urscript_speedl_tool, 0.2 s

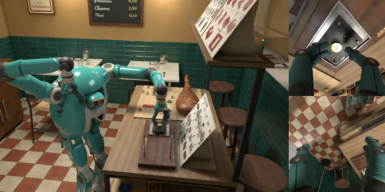R -365 573 1069, 0 100 0, 57 0 82, 126, tips 0 -75 146, 12 74 147, -12 74 147. L 111 800 1310, -1 100 -1, -84 -1 -54, 38, tips 0 28 146, 12 -27 147, -12 -27 147. Base. Camera 1767, 1 42 91, 100 -1 0

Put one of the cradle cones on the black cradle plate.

speedl(in_tool([0.000, 0.000, 0.000, 0.00, 0.00, 0.00]), a=5) # right
rq_move(0) # right
set_thumb([0.000, 0.000, 0.000]) # right
set_index([0.000, 0.000, 0.000]) # right
set_middle([0.000, 0.000, 0.000]) # right
speedl(in_tool([-0.115, -0.121, -0.099, 0.00, 0.00, -0.17]), a=5) # left
rq_move(179) # left
set_thumb([0.000, 0.000, 0.000]) # left
set_index([0.000, 0.000, 0.000]) # left
set_middle([0.000, 0.000, 0.000]) # left
set_base([0.000, 0.000, 0.00])
